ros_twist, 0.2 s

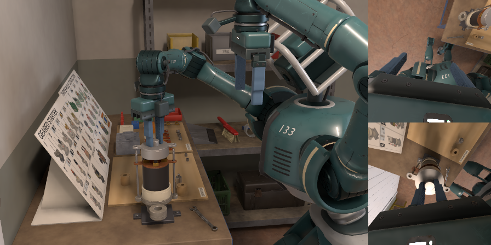R 440 -56 228, -1 0 -100, -82 -58 0, 23. L 263 188 417, 0 0 -100, 0 -100 0, 110. Base. Camera 502 987 625, -13 -94 -32, -99 14 -1

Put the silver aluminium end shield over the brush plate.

right_twist: {linear: {x: 0.000, y: -0.001, z: -0.016}, angular: {x: 0.00, y: 0.00, z: 0.00}}
right_gripper: {position: 0.016}
left_twist: {linear: {x: 0.000, y: 0.000, z: 0.000}, angular: {x: 0.00, y: 0.00, z: 0.00}}
left_gripper: {position: 0.110}
cmd_vel: {linear: {x: 0.000, y: 0.000}, angular: {z: 0.00}}
